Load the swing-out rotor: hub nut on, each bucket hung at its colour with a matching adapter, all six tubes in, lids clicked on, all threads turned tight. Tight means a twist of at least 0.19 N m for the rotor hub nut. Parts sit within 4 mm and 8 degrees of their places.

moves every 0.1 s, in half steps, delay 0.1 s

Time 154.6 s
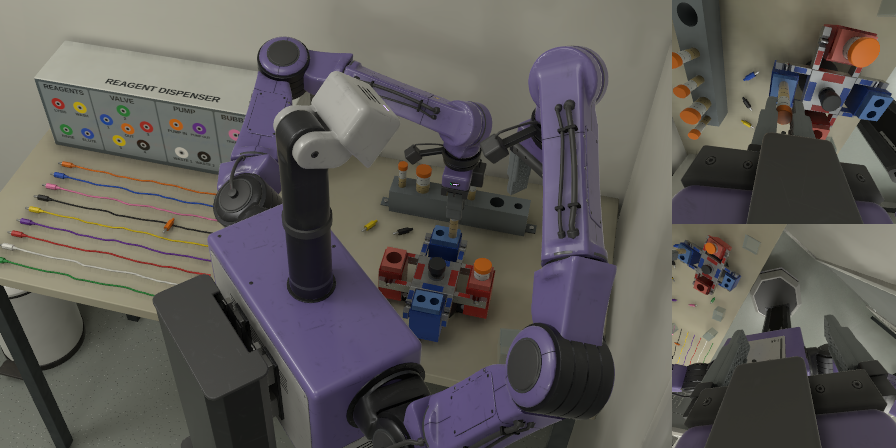C547 R565716461500600500550500413094e555699387 L552812552500600500471500404019e474745580

L500558500
L500536500
L498518499500500500512
hold
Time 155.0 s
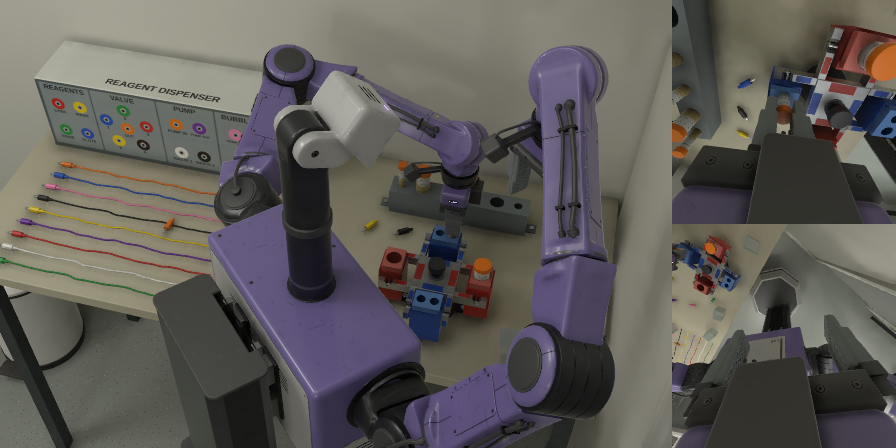C547 R565716461500600500550500413094e555699387 L552820552500600500471500404019e475747580

hold
L500500500
hold
hold
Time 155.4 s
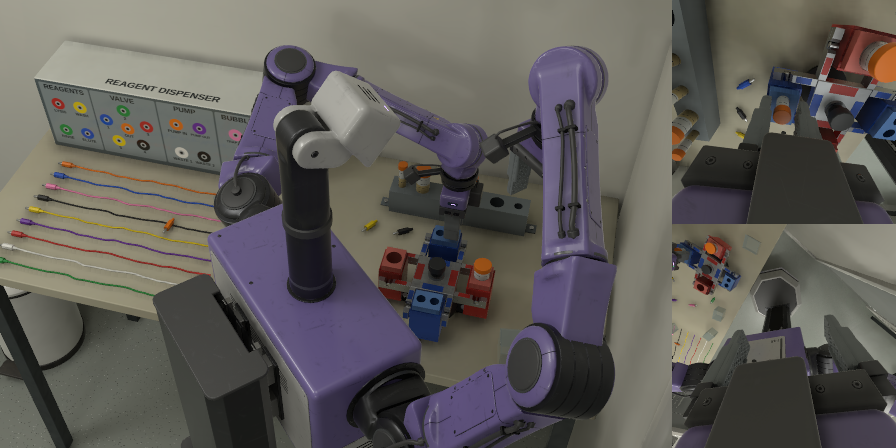C547 R565716461500600500550500413094e555699387 L552821552500600500471500404031e475748580

L500476500
L500452503
L508432522
L516428545500500500507e492482497
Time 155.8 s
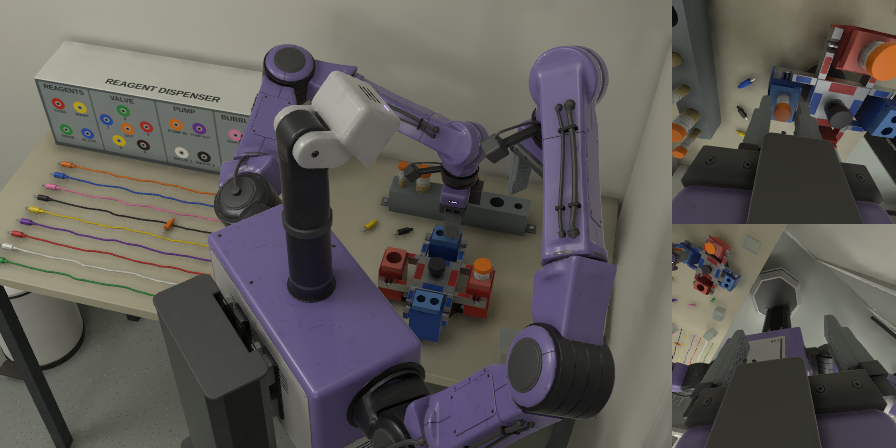C547 R565716461500600500550500413094e555699387 L552818552500600500471500404031e474746580

L528450575e498496499
L535480598e507510501
L541504613
L543516621
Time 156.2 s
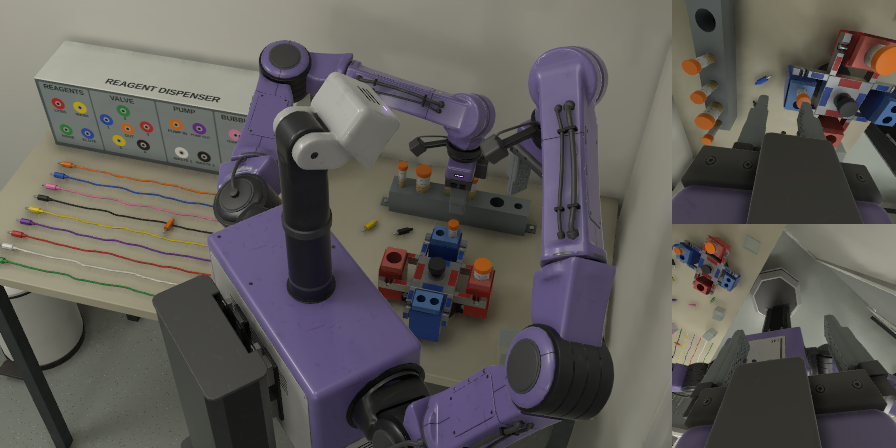C547 R565716461500600500550500413094e555699387 L555810561500600500471500404038e474745580

L544520623
L542522619
L536520604
L529516583
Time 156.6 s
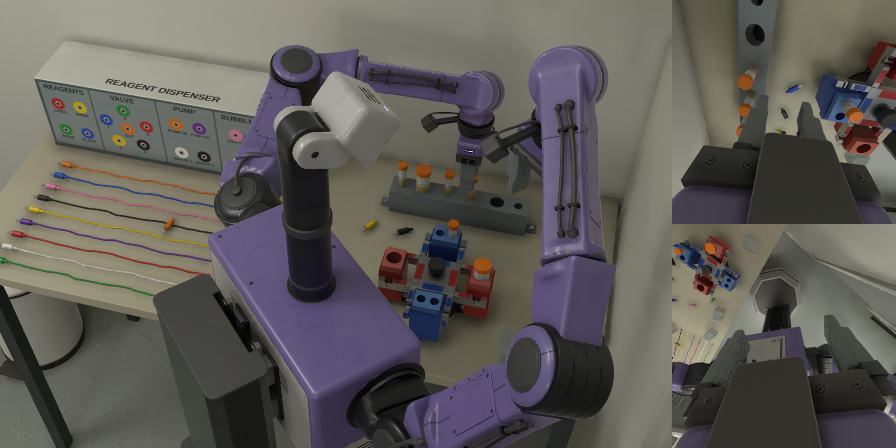C547 R565716461500600500550500413094e555699387 L563813582499600499471499404038e480748579

L520510553
L511506529
hold
hold
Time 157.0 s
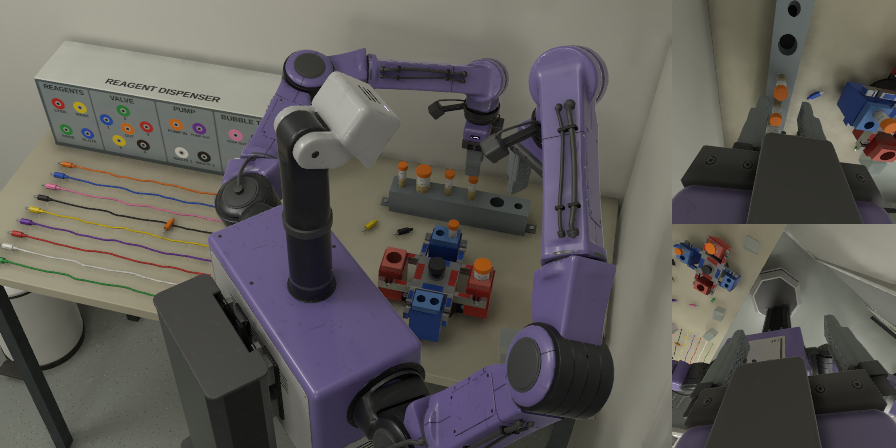C547 R565716461500600500550500413094e555699387 L566814590500600499471499404038e483749578

hold
hold
L502526501e500518503
L502550501
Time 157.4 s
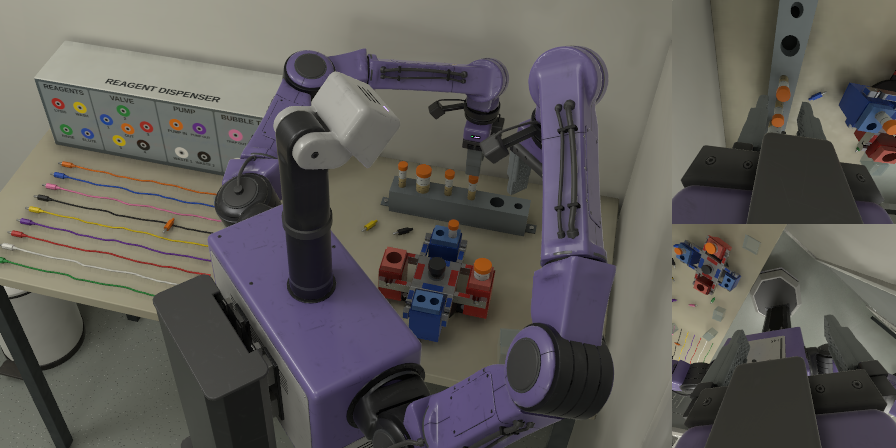C547 R565716461500600500550500413094e555699387 L566815591500600500471500404038e483749578

L500570500
L500572500
L500554500
hold
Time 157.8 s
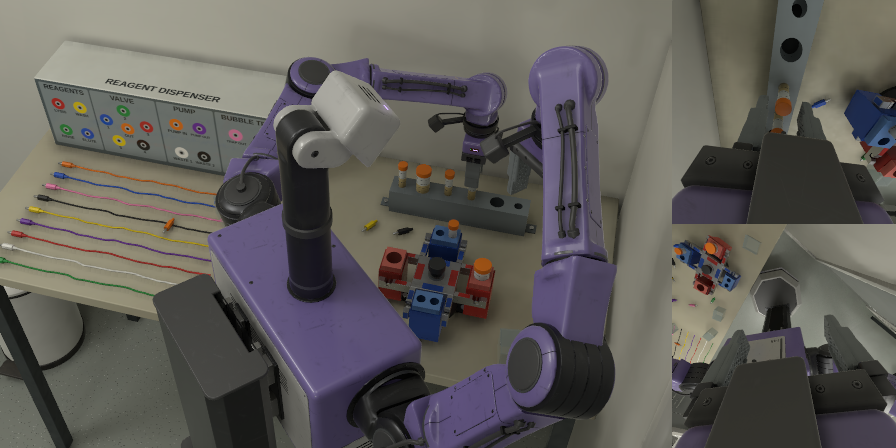C547 R565716461500600500550500413094e555699387 L566825591500600500471500404038e485754579

hold
hold
hold
L500500500500500500476
hold
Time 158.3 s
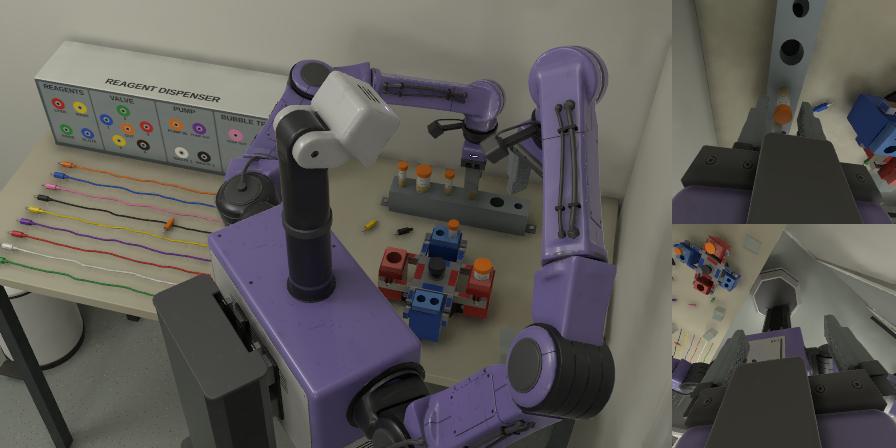C547 R565716461500600500550500413094e555699387 L566827591500600500471500404038e485754579

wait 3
L500500500500500500492
hold
hold
L500470500
L500440500
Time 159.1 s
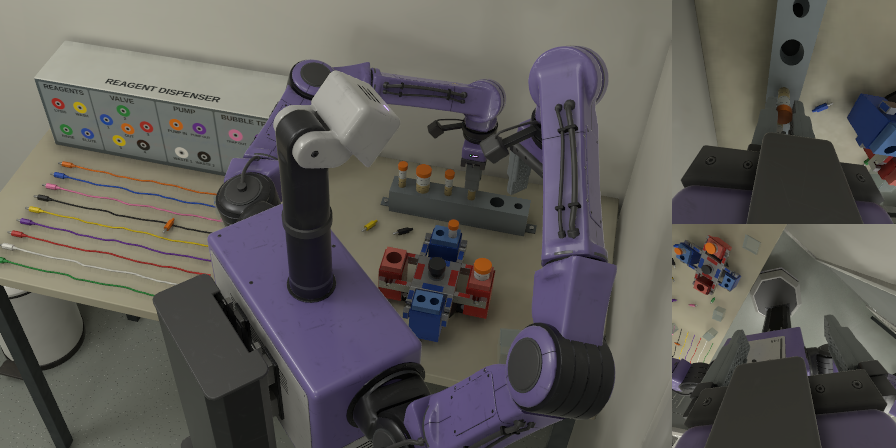C547 R565716461500600500550500413094e555699387 L566827591500600500471500404019e485754579

L500402500e488466499
L496380495e487460497
L489370481
L479372461
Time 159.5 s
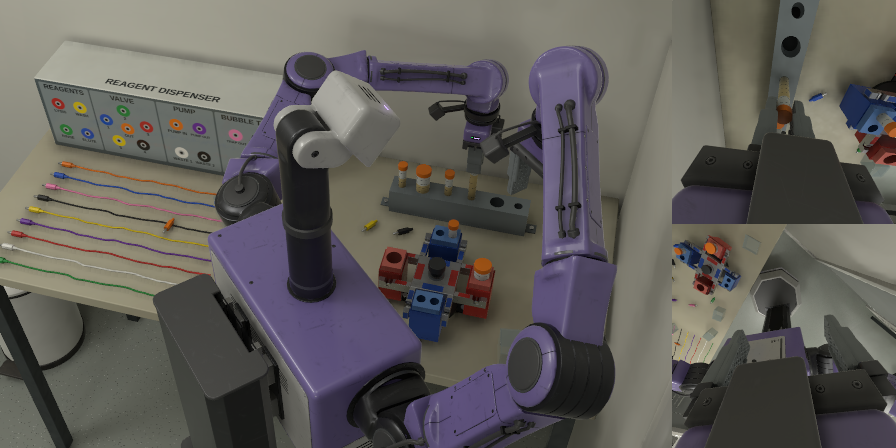C547 R565716461500600500550500413094e555699387 L566810590500600500472500404019e483748578

L463390433
L449410410
L438424391e440462502
L432432382e440470502
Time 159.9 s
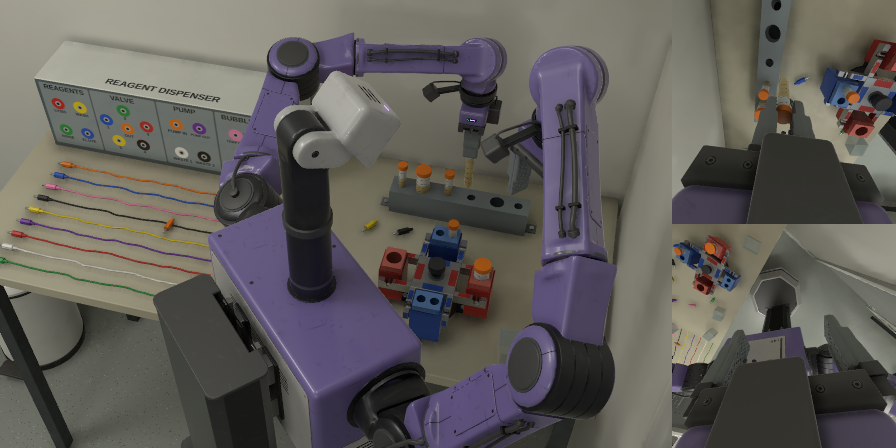C547 R565716461500600500550500413094e555699387 L561796581501600500471501404019e478742578

L431436376
L432444379
L442482395
L454526416
